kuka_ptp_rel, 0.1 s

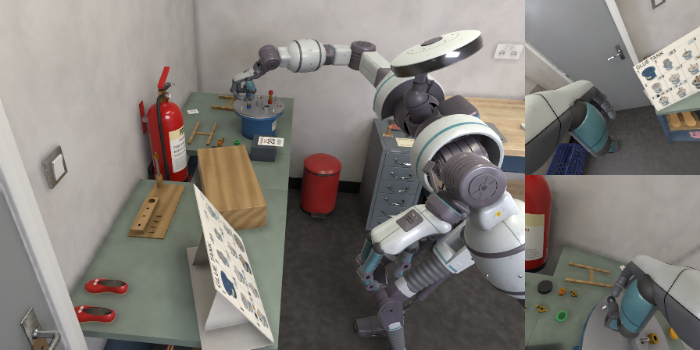R joints 62 91 -30 106 60 -68 56, 659 -655 207, 3 -1 -100, 82 -57 3, 4, tips 24 39 133, 27 73 136, 9 55 81. L joints 6 68 73 127 79 -108 26, 417 593 383, 0 0 -100, -97 -26 0, 40, tips 21 -27 153, 30 -88 155, 6 -88 154. Torso joints 401. Base. Camera 721 1152 1006, -8 -83 -56, -100 7 3

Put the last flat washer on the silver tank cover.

R: PTP_REL {A1 -0.74, A2 0.17, A3 -0.58, A4 -0.13, A5 -0.44, A6 1.23, A7 0.56}
R: GRIP(0.0)
L: GRIP(40.6)
